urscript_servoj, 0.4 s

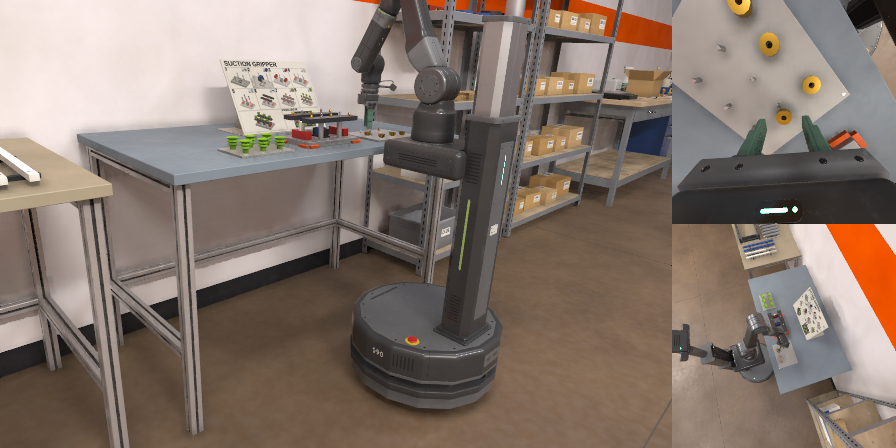R joints -5 32 119 0 30 -46, 384 -36 901, 0 0 -100, -78 62 0, 51. Torso joints 490. Base. Camera -880 1415 1153, 66 -68 -33, -70 -71 5
servoj([-0.0896, 0.5567, 2.0686, 0.0032, 0.5156, -0.8106])
rq_move(138)
set_torso([0.490])
set_base([0.000, 0.000, 0.0000])

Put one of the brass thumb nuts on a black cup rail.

servoj([-0.0925, 0.5941, 2.0745, 0.0031, 0.4735, -0.8079])
rq_move(163)
set_base([0.000, 0.000, 0.0002])
